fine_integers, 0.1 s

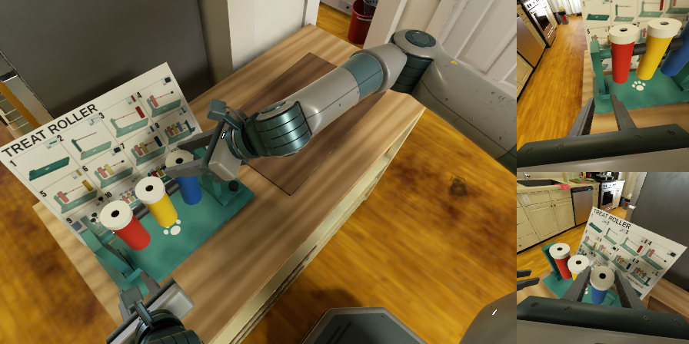R 722 93 1111, 70 39 -59, 49 -87 0, 56. L 627 315 988, 74 -1 -67, -1 -100 0, 40. Base. Camera 358 244 1623, 37 -40 -84, -73 -68 0
72215,9343,111133,-25313,-6623,-12800,5588,62691,31451,98767,28662,-151,12710,3974,0,0,0

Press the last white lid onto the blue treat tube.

72161,9360,110936,-25299,-6616,-12814,4598,62675,31409,98797,28664,-157,12708,3974,-4,-1,3
